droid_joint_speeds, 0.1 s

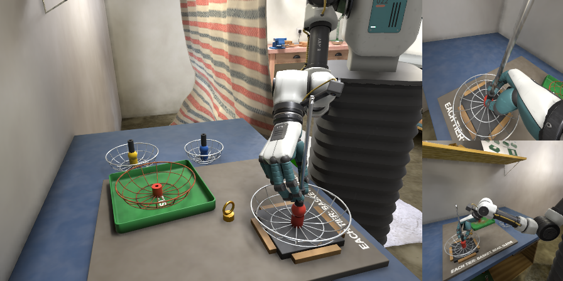R joints 26 -1 90 2 -72 34, 617 -196 967, 18 38 -91, 91 -42 0, 19, tips 15 30 124, 24 63 125, 7 64 125, -10 40 64, -22 39 57. Torso joints 433. Base. Camera 1127 -207 1290, -87 -29 -40, -31 95 -2

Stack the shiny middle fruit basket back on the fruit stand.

[0.01, 0.04, 0.07, 0.04, -0.08, 0.00, 0.80, -0.002, -0.015, 0.000, -0.001, 0.011, 0.001, 0.000, 0.013, 0.000, 0.000, 0.000, 0.000, 0.000, 0.000, 0.000, 0.000, 0.000, 0.000, 0.00]
